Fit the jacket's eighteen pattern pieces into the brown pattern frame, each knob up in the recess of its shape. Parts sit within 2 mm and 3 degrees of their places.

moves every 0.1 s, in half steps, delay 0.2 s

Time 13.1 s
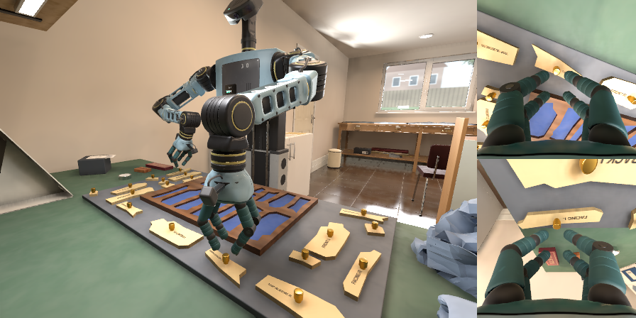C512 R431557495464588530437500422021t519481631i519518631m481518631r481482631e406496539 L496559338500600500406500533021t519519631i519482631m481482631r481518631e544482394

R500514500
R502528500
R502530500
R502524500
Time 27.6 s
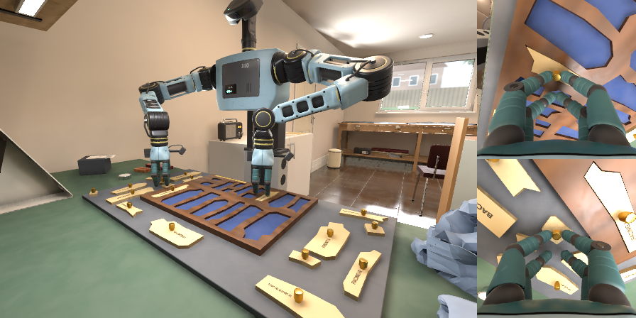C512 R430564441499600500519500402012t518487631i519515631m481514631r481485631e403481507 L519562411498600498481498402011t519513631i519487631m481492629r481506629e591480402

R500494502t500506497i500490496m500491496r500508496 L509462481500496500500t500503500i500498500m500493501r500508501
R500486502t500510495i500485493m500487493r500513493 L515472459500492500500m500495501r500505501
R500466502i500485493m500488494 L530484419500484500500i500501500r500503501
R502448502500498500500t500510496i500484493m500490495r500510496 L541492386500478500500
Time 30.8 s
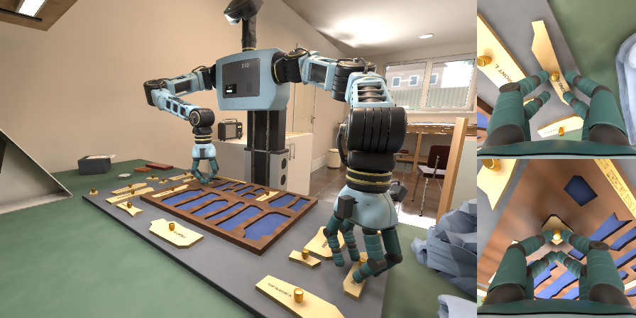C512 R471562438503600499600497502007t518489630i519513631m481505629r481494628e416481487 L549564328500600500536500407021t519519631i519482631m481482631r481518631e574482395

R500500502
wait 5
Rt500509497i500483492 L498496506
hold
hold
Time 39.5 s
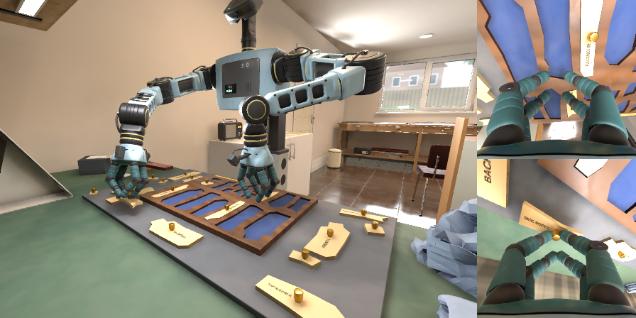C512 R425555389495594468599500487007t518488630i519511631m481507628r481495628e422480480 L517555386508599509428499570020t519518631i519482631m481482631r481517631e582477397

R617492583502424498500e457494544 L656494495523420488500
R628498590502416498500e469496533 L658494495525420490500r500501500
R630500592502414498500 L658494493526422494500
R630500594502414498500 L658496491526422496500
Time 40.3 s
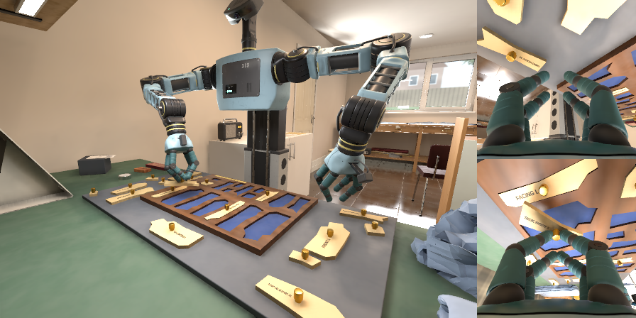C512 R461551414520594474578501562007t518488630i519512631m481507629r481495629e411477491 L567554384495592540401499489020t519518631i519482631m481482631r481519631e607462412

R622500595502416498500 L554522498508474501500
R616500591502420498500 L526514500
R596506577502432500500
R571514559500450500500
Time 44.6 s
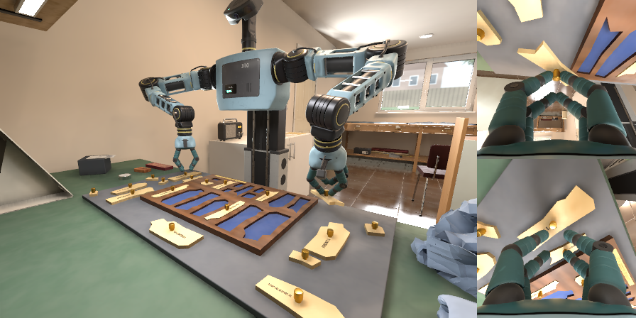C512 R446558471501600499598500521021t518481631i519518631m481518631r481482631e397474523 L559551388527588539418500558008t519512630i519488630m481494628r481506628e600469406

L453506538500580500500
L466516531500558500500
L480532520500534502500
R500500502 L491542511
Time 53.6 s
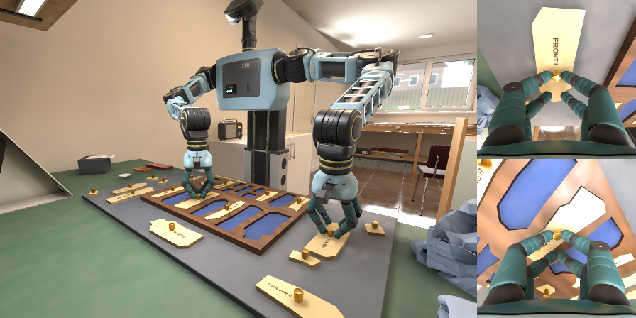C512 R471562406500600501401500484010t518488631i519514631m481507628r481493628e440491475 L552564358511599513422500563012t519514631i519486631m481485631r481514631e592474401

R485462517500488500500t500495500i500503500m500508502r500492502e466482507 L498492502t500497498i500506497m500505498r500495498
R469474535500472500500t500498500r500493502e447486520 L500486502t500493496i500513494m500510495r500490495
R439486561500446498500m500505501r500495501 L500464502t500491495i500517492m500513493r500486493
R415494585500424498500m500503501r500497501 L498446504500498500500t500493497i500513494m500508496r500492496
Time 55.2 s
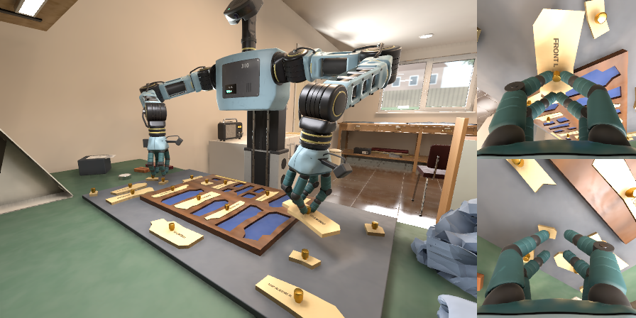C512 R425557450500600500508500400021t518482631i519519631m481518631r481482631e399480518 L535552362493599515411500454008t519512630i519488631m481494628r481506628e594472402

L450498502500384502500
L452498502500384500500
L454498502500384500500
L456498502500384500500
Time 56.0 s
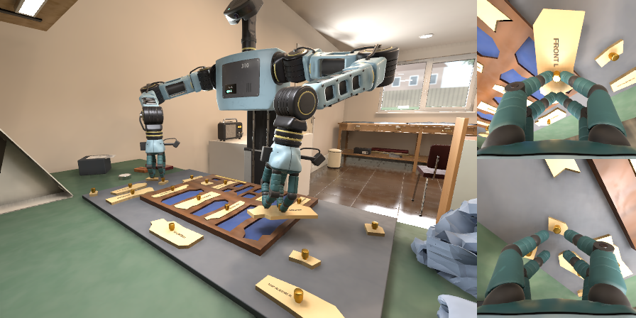C512 R422559453500600500519500402021t518482631i519519631m481518631r481482631e398480522 L519552362483599497519500402007t519512630i519488631m481494628r481506628e591473400

L474506504498410500500
L482516501498434500500
L490530503500460500500
L496540502
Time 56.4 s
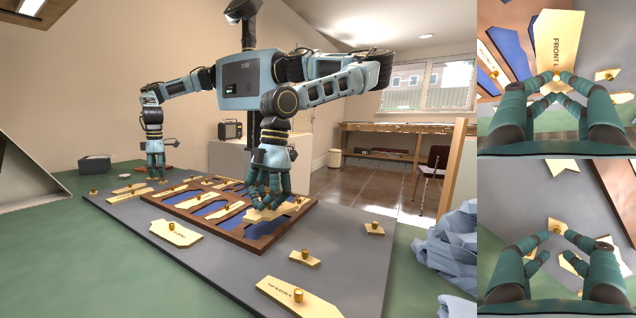C512 R422559453500600500519500402021t518482631i519519631m481518631r481482631e398480522 L514553361488599488569500427007t519512630i519488631m481494628r481506628e588475399

L500534502t500493497i500513494m500506497r500494497
Lt500492497i500515494m500507497r500493497
Lt500491497i500515493m500508496r500492496
Lt500494498i500511495m500503498r500497498
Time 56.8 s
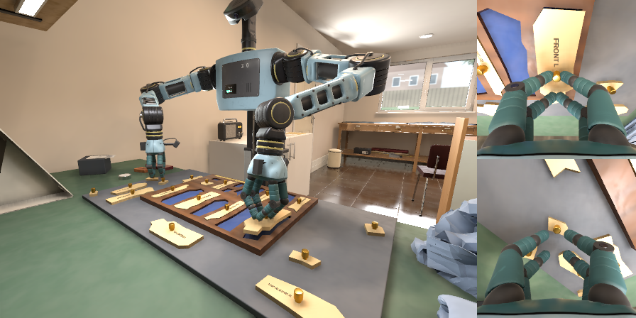C512 R422559453500600500519500402021t518482631i519519631m481518631r481482631e398480522 L514559361489599487577500437008t519512630i519488631m481494628r481506628e585478398

L500498504t500497499i500506497m500499500r500501500
hold
hold
L500498502
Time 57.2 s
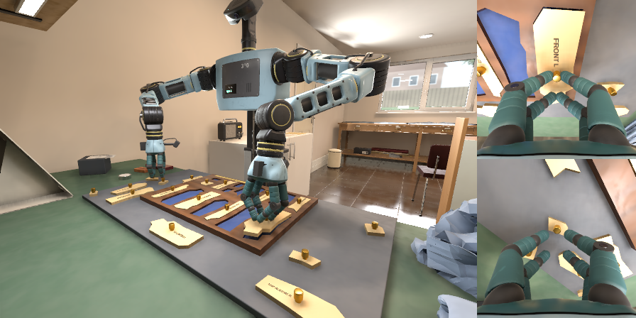C512 R422559453500600500519500402021t518482631i519519631m481518631r481482631e398480522 L514559362489599487577500437009t519512630i519488631m481493628r481507628e585478398

R502500502
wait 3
R502514502 L500500502502500496500
R504526502 L498504502505500492500
R504530502e505508488 L498508502
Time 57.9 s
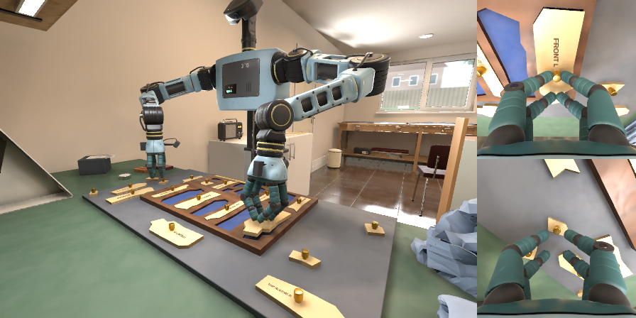C512 R422559453500600500519500402021t518482631i519519631m481518631r481482631e398480522 L514559362489599487577500437009t519513630i519488630m481492628r481507629e585478398

R502524502 L498512502
L500512502
L500510504
L502506502
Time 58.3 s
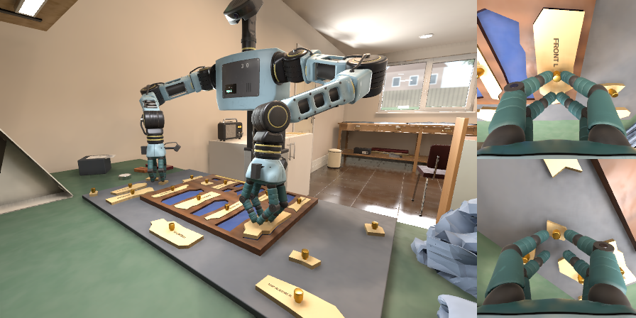C512 R423564453500600501519501402021t518482631i519519631m481518631r481482631e399481521 L513560361493599489577499437009t519513630i519488630m481492628r481507629e583479398

hold
hold
hold
R498498502t500505500i500495500m500496500r500504500 Lt500497499i500505498
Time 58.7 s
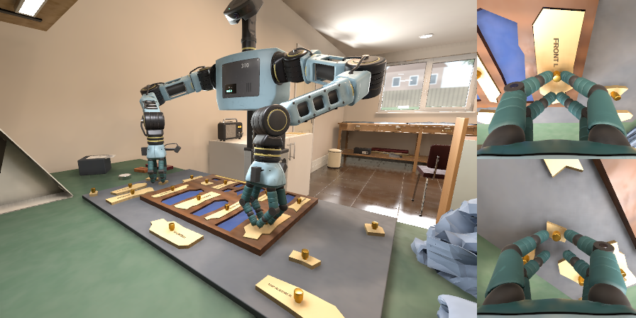C512 R423564453500600500519500402021t518482631i519519631m481518631r481482631e399481521 L513562362493599490577499437009t519513630i519488630m481492628r481507629e582480398

L500496502t500499500i500502500
Rt500505500m500496500r500504500 Lt500501500i500499500m500499500r500501500
Rt500505500i500495500m500496500r500504500 L500490502t500503500i500497500m500496500r500504500
Ri500495500m500496500r500504500 L500476502t500504499i500496499m500495500r500505500
Rt500501500i500499500m500498500r500502500 L500462500t500503500i500497500m500496500r500504500
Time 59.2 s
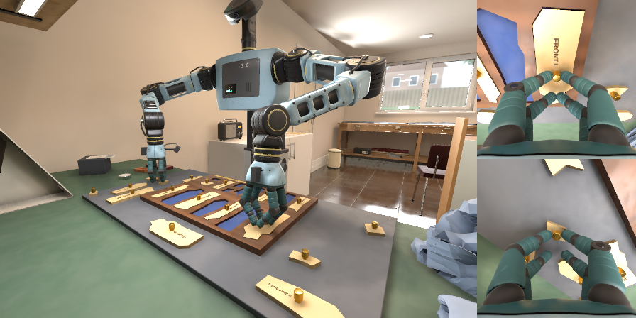C512 R423564453500600500519500402012t518486631i519515631m481515631r481485631e399481521 L513562362493599490577499436010t519513631i519487631m481492628r481507629e583480398

Rt500504498i500494497m500495498r500505498 L503460486498500502500t500502500i500497500m500495501r500505501
R500498502t500508496i500488494m500490495r500510495 L503468466494502504500t500502501m500495502r500505502
R500494502t500511495i500484492m500486493r500514493 L507480431491506511500m500495502r500505502
R500486502m500489495r500511495 L510488403485510515500r500504502e494492494
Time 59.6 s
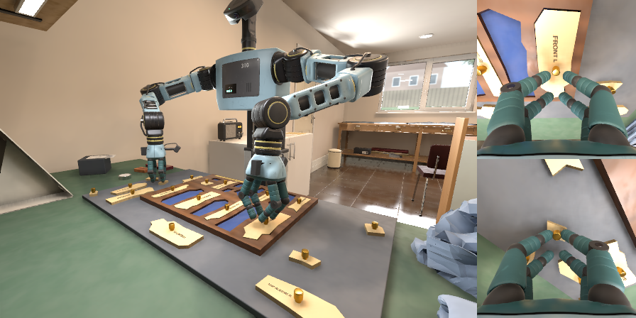C512 R423564453500600500519500402010t518488631i519514631m481511631r481488631e399481521 L513557361493599489577499437017t519517630i519484631m481487629r481512629e584478398

R500466502i500484493 L515492382481512518500i500499500m500497501r500503501
R504448500 L516494374479512518500
R520440494500504500500 L516494370478514520500
R541446485500508500500 L516494370478514520500r500501500
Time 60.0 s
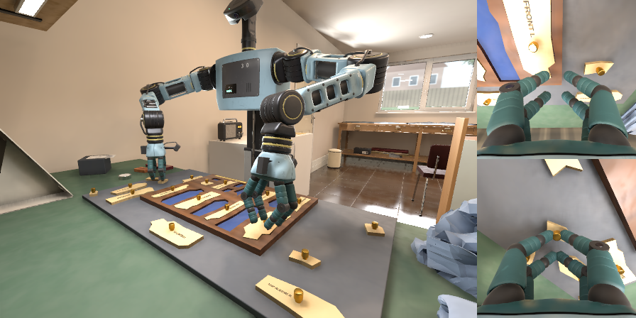C512 R422562453500600500519500402007t518489631i519512630m481506628r481494628e399480521 L514555347485598484574500433020t519518631i519482631m481483630r481517631e583477397

R576464470500516500500 L516494372478512520500
R607482457500522500500 L514498378480512520500
R628494450500528500500e536522403 L512510399483508515500
R638498445500530500500 L510524427487506511500
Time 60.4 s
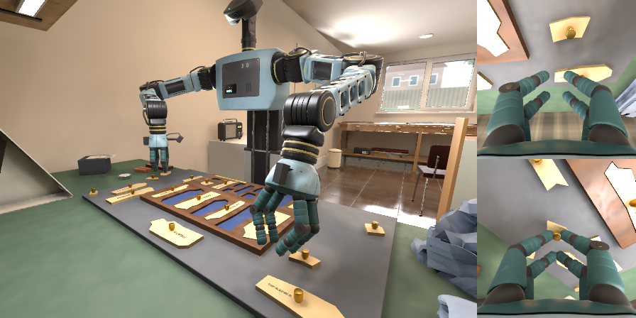C512 R428554451500600500515500401007t518489631i519512630m481506628r481494628e399479519 L516554326473593475569501428021t519518631i519482631m481482631r481518631e578479396

R640498445500530500500 L507524459491504507500
R642498446500530500500
R642498446498530498500 L502504496
R642498446498530498500e587524405
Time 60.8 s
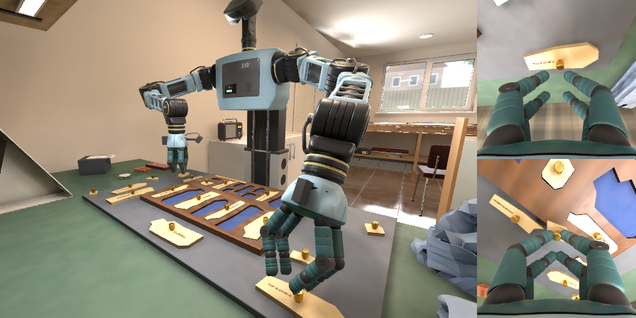C512 R449553442499600501499501400007t518489631i519512630m481506628r481494628e405483503 L518557312465589471565501424021t519518631i519482631m481482631r481518631e568483394

R640498445498530498500
R632498447498528500500
R609504457498522500500
R580514472498516500500
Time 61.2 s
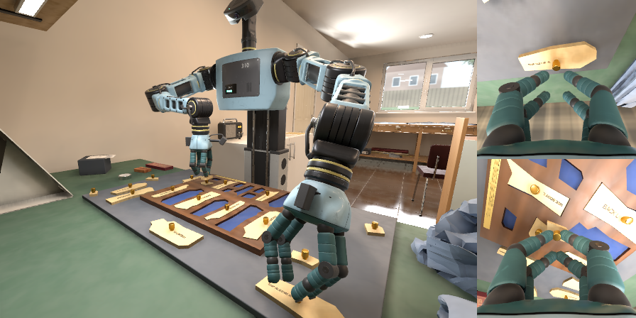C512 R472553433500600501482501402007t518489631i519512630m481506628r481494628e419487487 L518558311465588470565500424021t519518631i519482631m481482631r481518631e567484394

R545530484498510498500
R520540494
R506534500
hold
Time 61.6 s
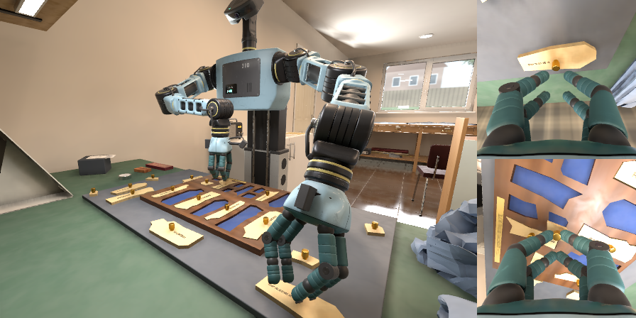C512 R487555426499600502472501404007t518489631i519512630m481506628r481494628e432490478 L518558311465588470565500424021t519518631i519482631m481482631r481518631e567484394

R500508502498500500500 L500498504
hold
hold
R498498504
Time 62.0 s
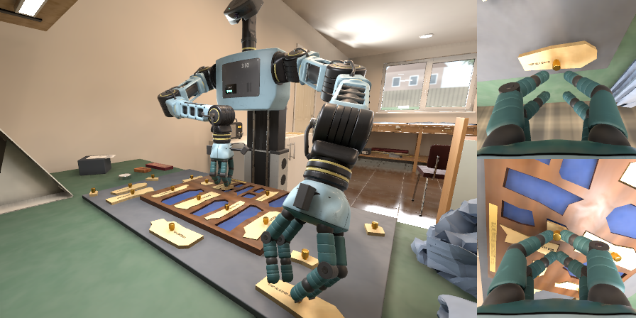C512 R488559426500600501471501404007t518489631i519512630m481506628r481494628e433492479 L518558311465588470565500424021t519518631i519482631m481482631r481518631e567484394

hold
hold
hold
hold
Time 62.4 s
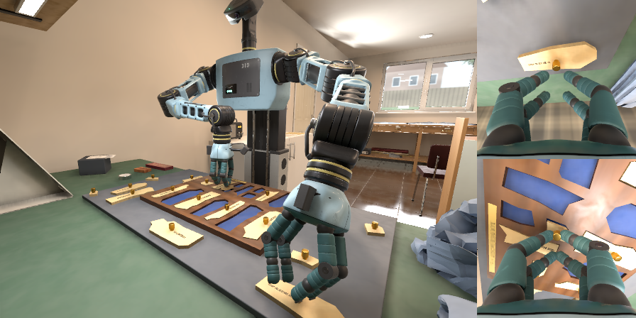C512 R487559426500600501470501404007t518489631i519512630m481506628r481494628e433492479 L518558311465588470565500424021t519518631i519482631m481482631r481518631e567484394

L500496506
hold
hold
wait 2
R502502502 L500510504
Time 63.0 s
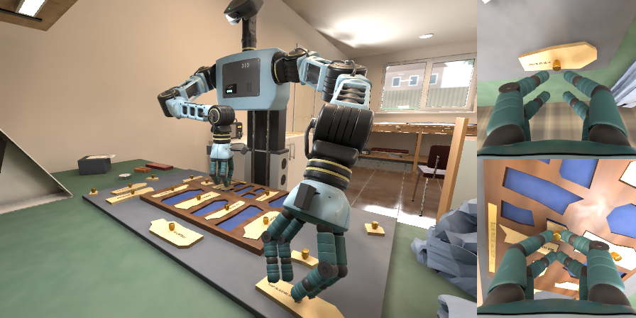C512 R487559426500600501471501404007t518489631i519512630m481506628r481494628e433492479 L518558311465588470565500424021t519518631i519482631m481482631r481518631e568484394

R502504504 L500522504
R502510504 L500526504
R502512504 L502520504
R500512502
R500510502
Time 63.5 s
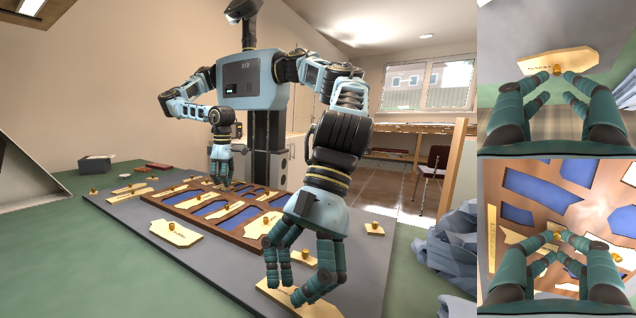C512 R488560426500600501471501404007t518489631i519512630m481506628r481494628e433492479 L518561311465589470565500424021t519518631i519482631m481482631r481518631e566485395

hold
hold
hold
hold
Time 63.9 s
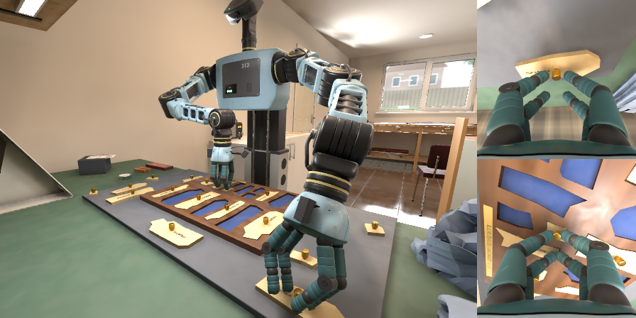C512 R488562426500600501471501404007t518489631i519512630m481506628r481494628e434493479 L518562311465588470565500424021t519518631i519482631m481482631r481518631e565486395

Rt500505498i500492497m500496498r500504498 Lt500495500i500504500m500504500r500495500
Rt500499500i500499500m500499500r500499500
R500496504t500498500i500502500m500502500r500498500 Lt500495500m500504500
R500492504t500496500i500504500m500504500r500496500 Lt500495500i500504500m500504500r500495500
R500476504t500496500i500505500m500505500r500496500 Li500504500m500504500r500496500
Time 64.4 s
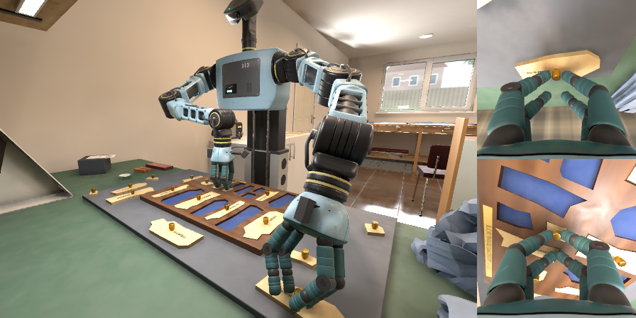C512 R488562426500600501471501404009t518488631i519513631m481506628r481493628e434493479 L518562311465588470565500424014t519514631i519484631m481485631r481515631e565486395

R496462502500498500500i500503500 Lt500499500i500504500m500504500
R480462502500486502500t500497500m500506501r500495501 L498492504t500496498i500505498m500504498r500496498
R458470503500470506500m500506502r500494502e474470498 L498484504t500492496i500511495m500509495r500491495
R422482502501444512500i500501500m500506502 L498464504t500489495i500514493m500512494r500487494
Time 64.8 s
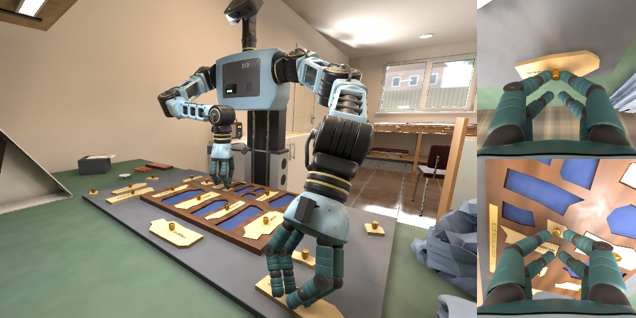C512 R488558426500600500471500404018t518484631i519517631m481511628r481489628e433492479 L518562311465588470565500424010t519512632i519486631m481489631r481511631e565486395

R392488505501422518500r500496502 L501444508i500515493r500489495
R372492506500408522500m500503501r500497501 L502436526500510500500t500490496i500515493m500509496r500491496
R366494507498400522500 L506440554500524500500r500491496
R364496509494398523500 L512460595500546500500
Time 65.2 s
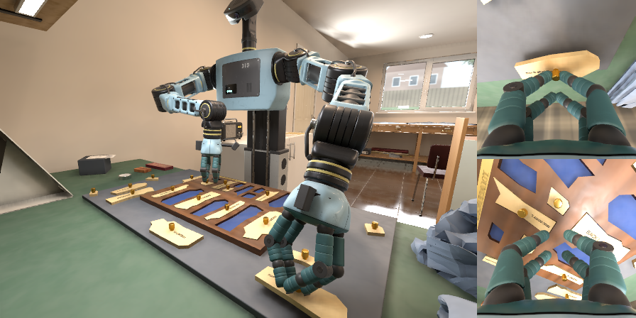C512 R475556426493600499502500400020t518482631i519518631m481517630r481483630e427487480 L518557311465588469565500424008t519511630i519487630m481493628r481505628e568484394

R366496511492398521500e424454558 L517478633500564502500
R369496513488398521500e423448568 L519490659502576502500
R369494515485396517500 L520494673502584502500
R369496517483396515500 L522496677502586500500
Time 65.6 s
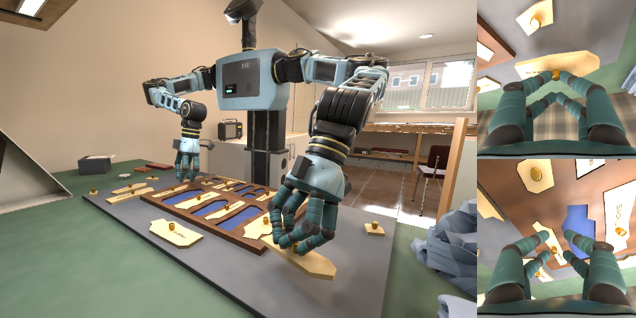C512 R453555427484598489556499417020t518482631i519518631m481518631r481482631e415480487 L520551326459588478545499411007t519511630i519487630m481494628r481505628e583479397

R369496519483396513500 L522498677502588500500
R369496521481398510500 L524500677502588500500
R369496523478398506500 L524500677504588502500
R372496524478398502500 L526500676504586502500
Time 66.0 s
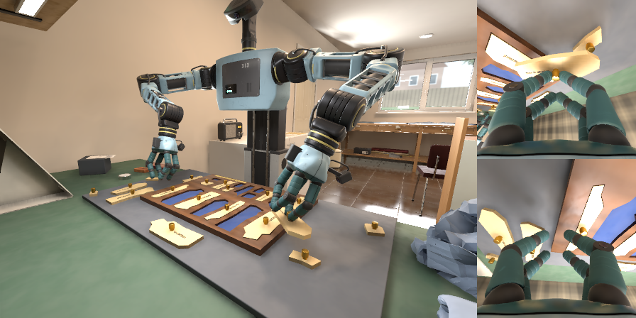C512 R432555428488595471592500461020t518482631i519518631m481518631r481482631e403473502 L523550354454589498500498400007t519511630i519487630m481494628r481505628e597472404

R376498524476402500500 L526498676504586500500
R395508518478420500500 L528498672504584500500
R421520514482442499500 L525500663504582500500
R452520508488466501500e501514510 L523508635504568502500
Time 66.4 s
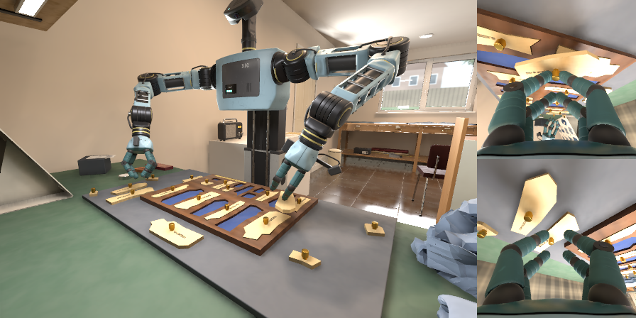C512 R412555432508591459599498516020t518482631i519518631m481518631r481482631e396469520 L527550382459589520455499411007t519511630i519487630m481494628r481505628e605465410

L518518599502550502500
R492504503 L511532559502530500500
L506542530
L503534514
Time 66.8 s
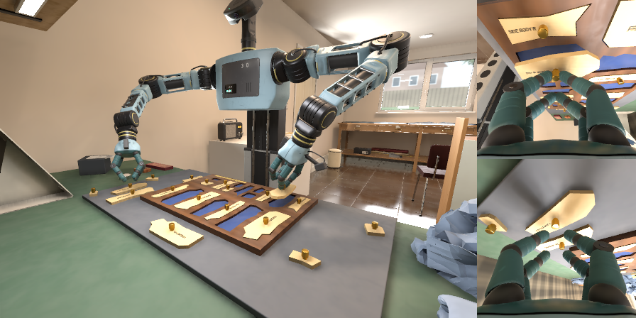C512 R404557433517588456594500535020t518482631i519518631m481518631r481482631e396470524 L531552403468589534427499432007t519511630i519487630m481494628r481505628e607462412

L500520506
hold
hold
hold
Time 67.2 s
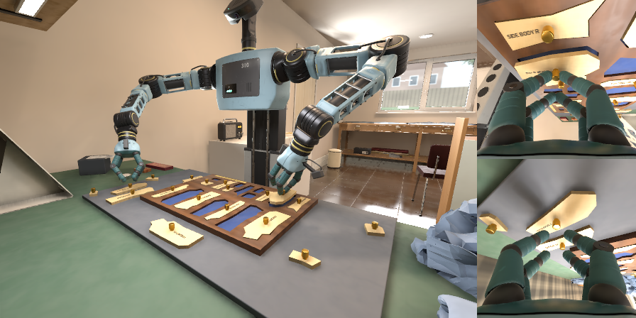C512 R404557433516588456594500535020t518482631i519518631m481518631r481482631e396470524 L531557405470588536424500435007t519511630i519487630m481494628r481505628e606465411

hold
hold
L502500500
L502500498
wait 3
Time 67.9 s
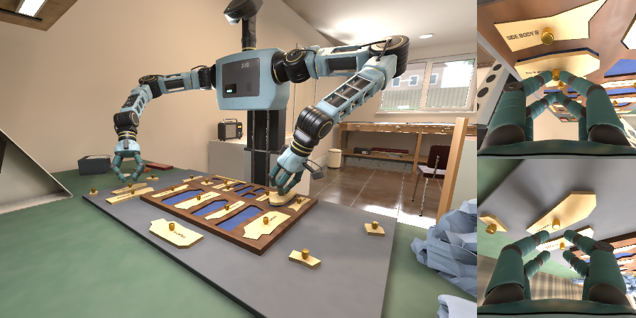C512 R404557433516588456594500535020t518482631i519518631m481518631r481482631e396470524 L532557405470588536424500435007t519511630i519487630m481494628r481505628e606465411

R500514502 L498502502
R498526504 L496506502498500498500
R498528504 L496510502
R498520502500500500500 L498512502
R500512502 L500512502
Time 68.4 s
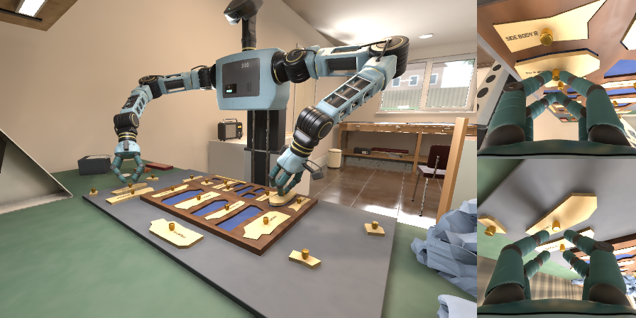C512 R404559433516588456594500535020t518482631i519518631m481518631r481482631e396471523 L531558405470589535424500435007t519511630i519487630m481494628r481505628e605465411

L502510502
hold
L500504502
hold
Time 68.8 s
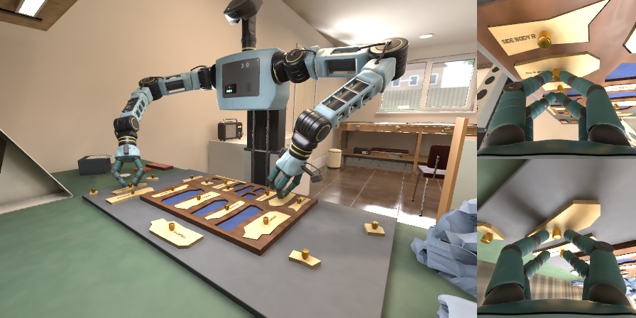C512 R404562433517588456594500535020t518482631i519518631m481518631r481482631e397473523 L531560405471589535424501435007t519511630i519487630m481494628r481505628e605467410

L500500502
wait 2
Rt500504500i500496500m500496500r500504500 Lt500495498i500508497m500505498r500496498
L500498502t501500500i500501500m500499500r500499500
Rt500504500i500496500r500504500 L500496502t500502500i500498500m500498500r500502500
Rt500504500i500496500m500496500r500504500 L500492502t500504500i500496500m500496500r500504500
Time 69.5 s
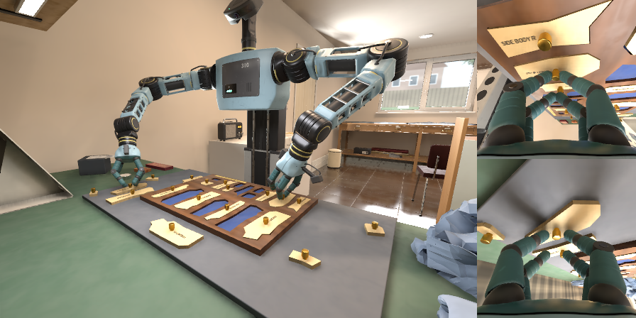C512 R404562433516588456594500535019t518483631i519518631m481517631r481482631e397473523 L531560405471589535424500435008t519511630i519487630m481493628r481505628e605467410

Rt500504500i500496500m500496500r500504500 L500476502t500506500i500494500m500494501r500508501
Rt500502500i500498500m500498500r500502500 L500462500500504500500t500506500i500494500m500493502r500509502
R500494502t500503499i500494498m500496498r500505498 L501462490500514500500t500504500i500498500m500493502r500508502
R500486502t500507497i500488495m500491496r500510496 L502470474498530500500r500506501
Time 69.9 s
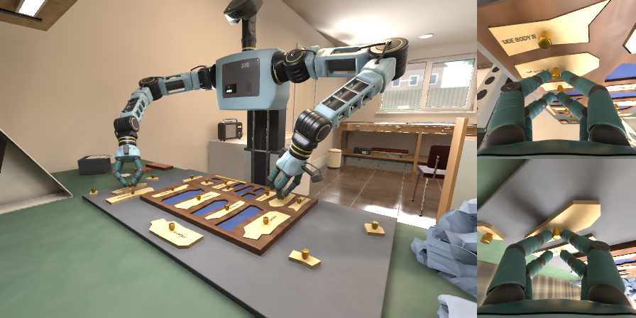C512 R404562433516588456594500535011t518487631i519514631m481513631r481487631e397473523 L531559405471589535424500435015t519515631i519483631m481490629r481509629e605466410

R500466502t500509496i500484493m500487494r500513494 L502484448496556498500m500496501r500504501
R504446500t500509496 L502492426496578498500
R519440490t500510496i500484493m500490496r500509496 L503498409494594496500e430562451
R542446477e499474486 L502498404494602498500
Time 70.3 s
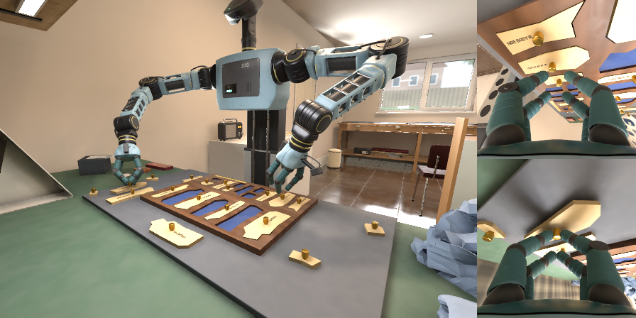C512 R404560433516588456594500535008t518488631i519512631m481507628r481494628e397472523 L531554401476589538416500446022t519519631i519481631m481483630r481517631e604466409

R579464456500502500500e504476452 L504498399492606499500
R611480437 L506498397492606499500
R632490425500504500500 L506500395492606499500
R644496420500504500500 L506500395492606501500
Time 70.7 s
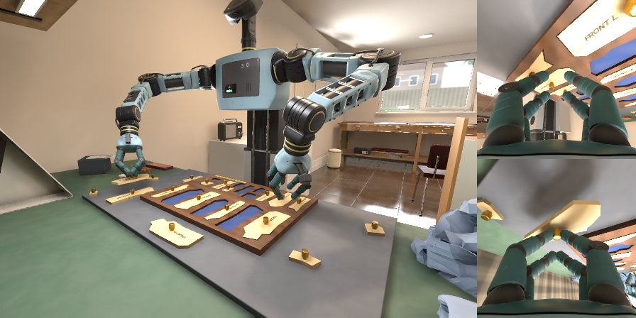C512 R410552430516588456594500535007t518489630i519512631m481506628r481494628e396468522 L532554386498591542400499497022t519519631i519481631m481482631r481518631e593475402

R646496420500504500500 L505498393492606503500
R646498420500504498500e553514387 L505498393492606503500
R646496420498506498500e565514384 L503498391492606503500
R646498420 L503498389492606505500
